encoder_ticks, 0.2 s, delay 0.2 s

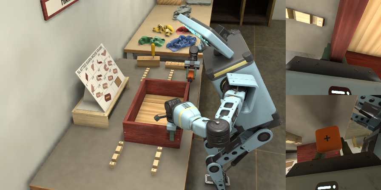R joints 122 117 -115 131 126 -61 93, 254 -350 70, 10 75 -65, -99 13 0, 42. L joints 124 74 -102 131 -95 83 50, 382 321 73, 1 0 -100, -14 -99 0, 19. Torso joints 368. Base. Camera 390 1494 1117, 10 -83 -55, -99 -10 -3
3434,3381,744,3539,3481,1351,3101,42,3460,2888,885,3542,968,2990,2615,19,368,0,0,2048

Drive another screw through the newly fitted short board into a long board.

3435,3388,753,3528,3498,1335,3088,32,3460,2887,885,3544,968,2990,2617,0,368,0,0,2048
